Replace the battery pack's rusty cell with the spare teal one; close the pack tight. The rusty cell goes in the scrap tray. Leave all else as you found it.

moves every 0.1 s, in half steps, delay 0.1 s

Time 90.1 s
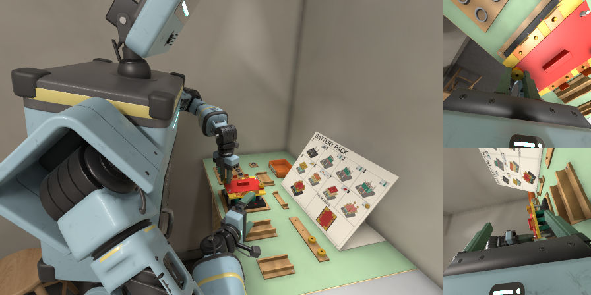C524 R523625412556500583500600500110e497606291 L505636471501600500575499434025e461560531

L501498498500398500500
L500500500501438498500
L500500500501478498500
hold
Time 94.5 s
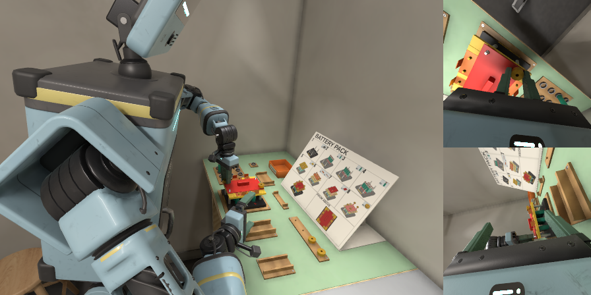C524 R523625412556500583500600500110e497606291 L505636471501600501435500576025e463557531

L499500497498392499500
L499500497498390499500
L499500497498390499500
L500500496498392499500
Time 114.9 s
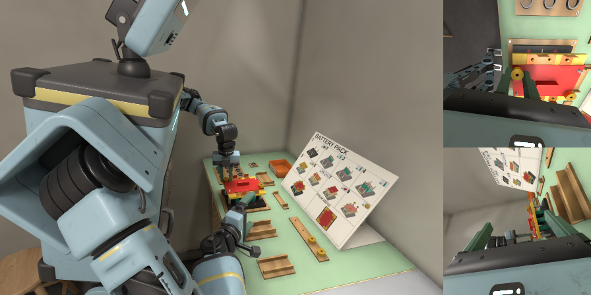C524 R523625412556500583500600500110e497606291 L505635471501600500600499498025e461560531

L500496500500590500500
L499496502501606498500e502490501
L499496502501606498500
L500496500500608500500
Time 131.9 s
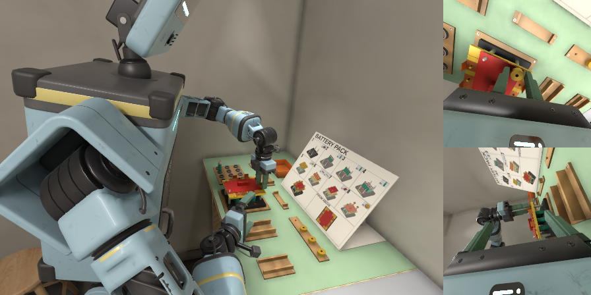C524 R523625412556500583500600500110e497606291 L541636461501600500531499405033e489567517

L500500500500608500500
L500500500500608500500e504486500
L500500500500608500500
L502500501500608500500
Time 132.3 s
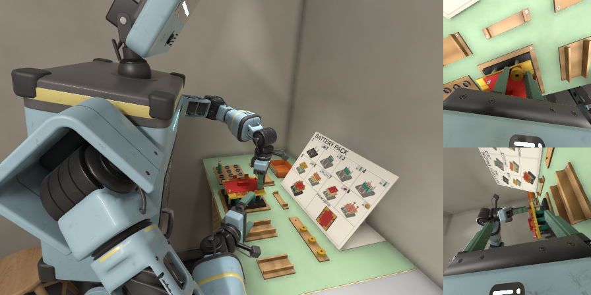C524 R523625412556500583500600500110e497606291 L541636461501600500452500412033e490565517

L500502500500610500500
L500498500500610500500
L500498500500608500500e507488499
L500500500500608500500
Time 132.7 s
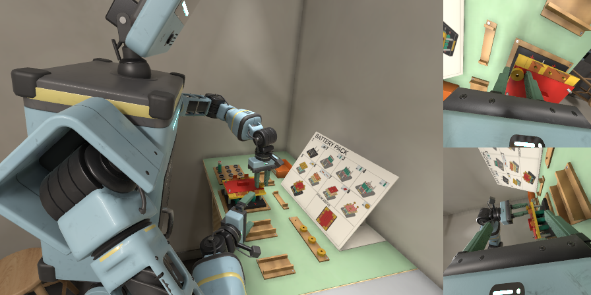C524 R523625412556500583500600500110e497606291 L541636461501600500403501475033e490564517

L500500500500610500500
L500500500500610500500
L500500500500608500500
L500500500500608500500e505486498
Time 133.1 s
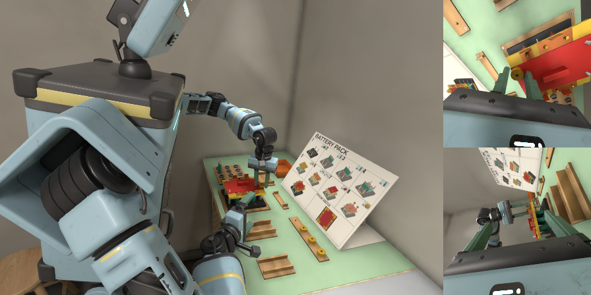C524 R523625412556500583500600500110e497606291 L541636461501600500416501554033e491562517

L500500500502608501500
L500500500503608499500
L500500500500608500500
L500500500500608500500
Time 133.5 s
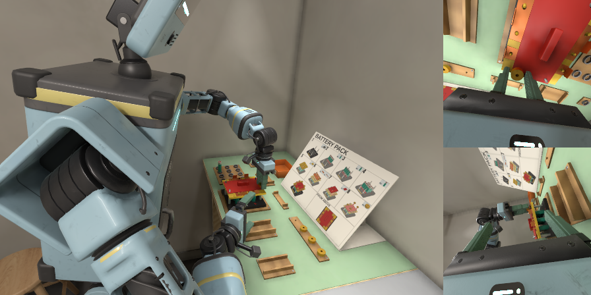C524 R523625412556500583500600500110e497606291 L541636461501600500482500598033e492560517

L500500500500602500500
L500500500500570500500
L502500501500532500483
L500500500500508500500
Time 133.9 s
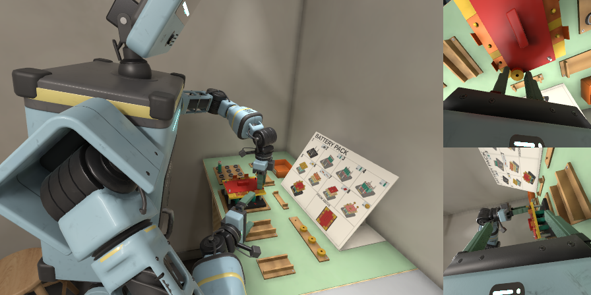C524 R523625412556500583500600500110e497606291 L541636461501600500549500587033e492559517

L500500500500488500500e503494499
L500500500500448500500
L500500500500410500500
L500500500500394500500
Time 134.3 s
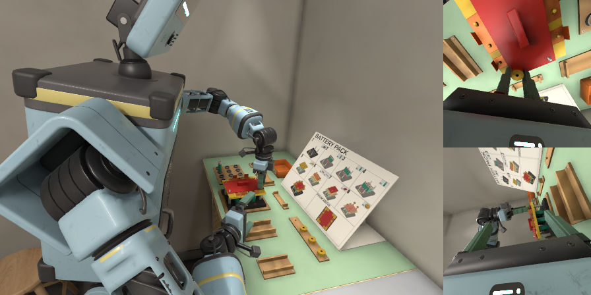C524 R523625412556500583500600500110e497606291 L542636461501600500538500593025e492558517

L500500500500392500500
L500500500500392500500e498504499
L500500500500390500500
L500500500500390500500
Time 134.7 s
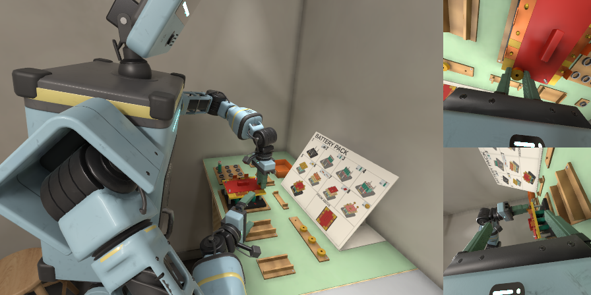C524 R523625412556500583500600500110e497606291 L541636461501600500460500591025e492560517

L500500500500390500500
L500500500498392499500
L500500500498392499500e497504501
L501500498500390500500
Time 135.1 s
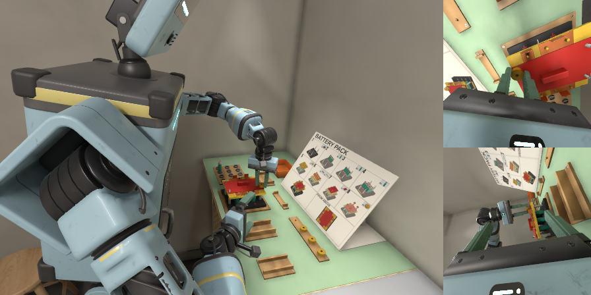C524 R523625412556500583500600500110e497606291 L541636461501600500405501532025e491563517

L501500498500390500500
L501500498500392500500
L501500498498392499500
L501500498498390499500e497504501
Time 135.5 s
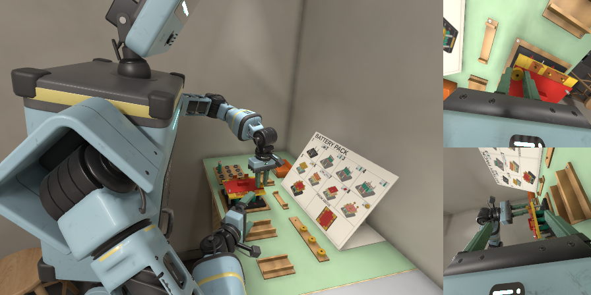C524 R523625412556500583500600500110e497606291 L541636461500600500412500453025e490564517

L501500498500390500500
L501500498500390500500
L501500498500392500500
L501500498500392500500
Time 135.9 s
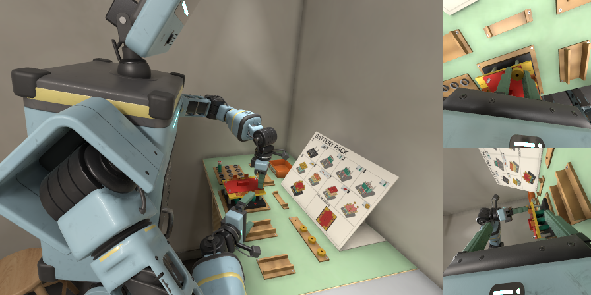C524 R523625412556500583500600500110e497606291 L541636461500600500475500403025e490566517

L501500498500390500500
L500500500500390500500e497506501
L500500500500392500500
L500500500500392500500
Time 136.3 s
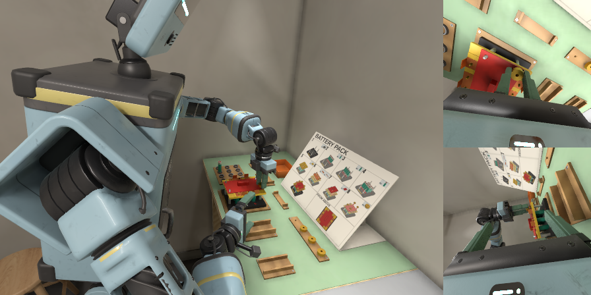C524 R523625412556500583500600500110e497606291 L541636461501600499554499416025e489568517

L500500500500390500500
L500500500500390500500
L500500500500398500500e498504499
L500500500500436500500
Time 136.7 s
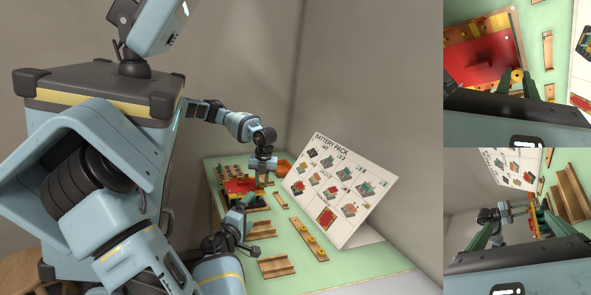C524 R523625412556500583500600500110e497606291 L541636461501600500598499482025e488571517

hold
hold
L500500500500500500500
L500500500500506500510
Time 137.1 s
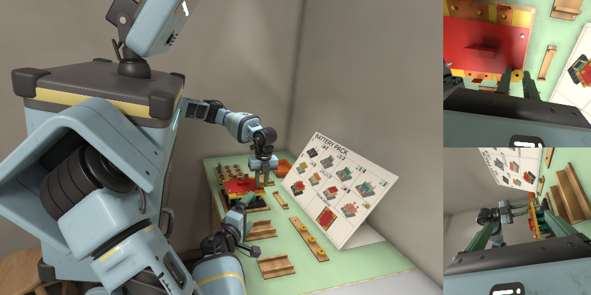C524 R523625412556500583500600500110e497606291 L541636461501600500599499510025e488571517

L500500500500544500508
L500500500500586500500
L500500500500606500500
L500500500500610500500
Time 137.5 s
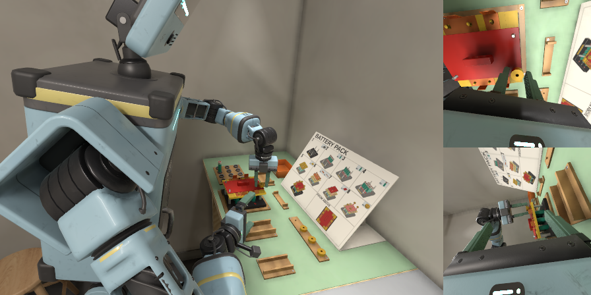C524 R523625412556500583500600500110e497606291 L541636461501600499597499478033e488570517

L500500500500610500500e504486502
L500500500500608500500
L500498500500608500500
L500500500500608500500
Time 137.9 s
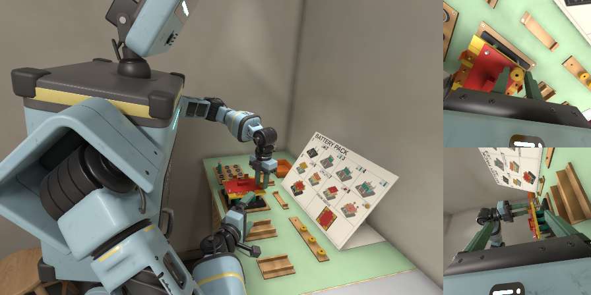C524 R523625412556500583500600500110e497606291 L541636461501600500550499413033e489568517

L500500500500608500500
L500500500500608500500e504486502
L500500500500610500500
L502500501500610500500
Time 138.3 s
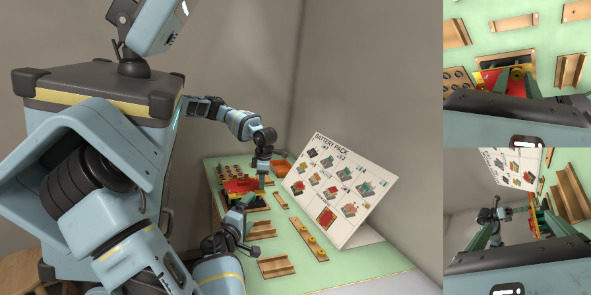C524 R523625412556500583500600500110e497606291 L541636461500600500471500404033e490566517

L500500500500608500500
L500500500500608500500
L500500500500608500500e504486502
L500500500500608500500
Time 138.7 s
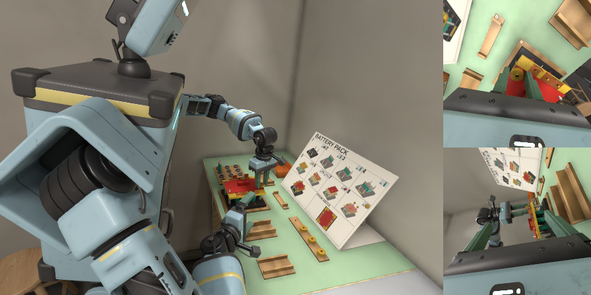C524 R523625412556500583500600500110e497606291 L541636461501600500410501456033e490564517

L500498500500610500500
L500500500500610500500
L500500500500608500500
L500500500500608500500e504488500
